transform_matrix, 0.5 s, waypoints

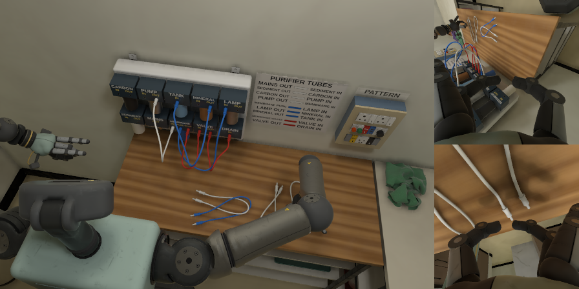R 414 -593 56, -26 -4 -97, -26 -96 11, 17, tips 0 -18 128, 23 103 129, 0 16 130, -23 102 129. L 407 265 322, 14 -69 -71, 0 71 -70, 18, tips 0 18 129, 23 -102 129, 0 -17 131, -23 -101 130. Base. Camera -133 -322 1329, 56 8 -83, 16 -99 2
right matrix: 0.932 -0.255 -0.257 0.414 -0.274 -0.961 -0.039 -0.593 -0.237 0.107 -0.966 0.056; gripper: 0.017; thumb: 0.000 -0.018 0.128; index: 0.023 0.103 0.129; middle: 0.000 0.016 0.130; ring: -0.023 0.102 0.129
left matrix: -0.991 0.002 0.136 0.407 -0.094 0.715 -0.693 0.265 -0.098 -0.699 -0.708 0.322; gripper: 0.018; thumb: 0.000 0.018 0.129; index: 0.023 -0.102 0.129; middle: 0.000 -0.017 0.131; ring: -0.023 -0.101 0.130
base: 0.000 0.000 0.000

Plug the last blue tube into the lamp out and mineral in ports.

right matrix: 0.932 -0.257 -0.257 0.411 -0.275 -0.961 -0.038 -0.594 -0.237 0.106 -0.966 0.053; thumb: 0.000 -0.018 0.129; ring: -0.023 0.103 0.129
left matrix: -0.991 0.001 0.135 0.407 -0.094 0.713 -0.694 0.265 -0.097 -0.701 -0.707 0.321; thumb: 0.000 0.019 0.129; index: 0.023 -0.103 0.129; middle: 0.000 -0.018 0.131; ring: -0.023 -0.103 0.130
